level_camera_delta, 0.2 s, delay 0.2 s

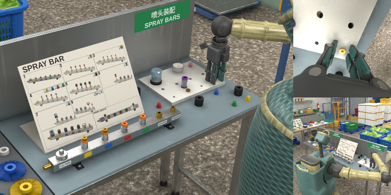R 331 1017 1779, 0 100 0, 78 0 62, 36. Base. Camera 1050, 2 54 84, 100 -4 0

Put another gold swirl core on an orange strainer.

R500501501500500500474 B500500500
